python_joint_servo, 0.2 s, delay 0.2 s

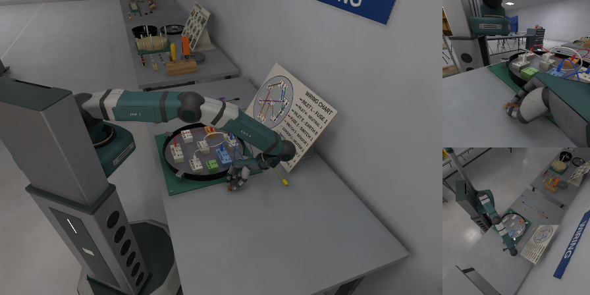R joints 72 80 44 108 -127, 172 -468 15, -58 24 -78, 37 93 0, 1, tips 16 36 123, 16 59 124, 7 45 63. Torso joints 625. Base. Camera -466 -662 766, 72 27 -65, 35 -94 0
arm.servo_j([1.260, 1.391, 0.765, 1.886, -2.214])
arm.gripper.move(0.001)
arm.move_thumb(0.016, 0.036, 0.123)
arm.move_index(0.016, 0.059, 0.124)
arm.move_middle(0.007, 0.045, 0.063)
torso.move(0.625)
base.move(0.000, 0.000, 0.000)

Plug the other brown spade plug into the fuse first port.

arm.servo_j([1.242, 1.232, 0.878, 1.932, -2.214])
arm.gripper.move(0.000)
arm.move_thumb(0.017, 0.037, 0.123)
arm.move_index(0.016, 0.057, 0.124)
arm.move_middle(0.007, 0.045, 0.064)
